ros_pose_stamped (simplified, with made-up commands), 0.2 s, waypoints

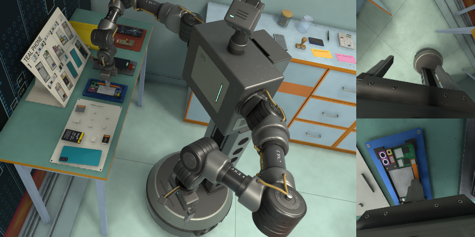R 377 -446 831, 0 -1 -100, -56 -83 1, 0. L 407 336 1038, 0 0 -100, 0 -100 0, 110. Base. Camera 738 650 2011, -39 -50 -77, -88 46 15
right_pose: {position: {x: 0.3766, y: -0.4464, z: 0.8306}, orientation: {x: 0.956, y: -0.294, z: 0.000, w: 0.003}}
right_gripper: {position: 0.0000}
left_pose: {position: {x: 0.4072, y: 0.3357, z: 1.0385}, orientation: {x: 1.000, y: 0.001, z: 0.000, w: 0.001}}
left_gripper: {position: 0.1100}
base: {forward: 0.0000, left: 0.0000, turn_left: 0.000}

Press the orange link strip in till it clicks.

right_pose: {position: {x: 0.3774, y: -0.4442, z: 0.8426}, orientation: {x: 0.958, y: -0.287, z: 0.000, w: -0.001}}
right_gripper: {position: 0.0390}
left_pose: {position: {x: 0.4077, y: 0.3348, z: 1.0393}, orientation: {x: 1.000, y: 0.001, z: 0.000, w: 0.001}}
